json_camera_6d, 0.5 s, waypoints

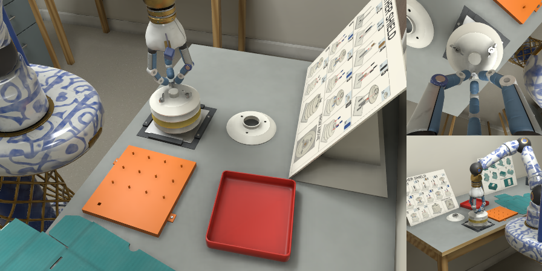R -75 -138 877, 6 72 69, -94 -19 29, 16, tips 0 -17 146, 13 10 146, -12 7 146. Base. Camera 614, -6 -72 -69
{"arm": {"position": [-0.075, -0.138, 0.877], "rotation": [-0.337, 0.663, -0.669, -0.939, -0.191, 0.285], "gripper": 0.016, "thumb": [0.000, -0.017, 0.146], "index": [0.013, 0.010, 0.146], "middle": [-0.012, 0.007, 0.146]}, "base": [0.000, 0.000, 0.000]}

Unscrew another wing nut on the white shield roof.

{"arm": {"position": [-0.075, -0.141, 0.873], "rotation": [-0.986, 0.151, -0.072, -0.155, -0.672, 0.724], "gripper": 0.021, "thumb": [0.000, -0.019, 0.146], "index": [0.016, 0.009, 0.147], "middle": [-0.016, 0.010, 0.147]}, "base": [0.000, 0.000, 0.000]}
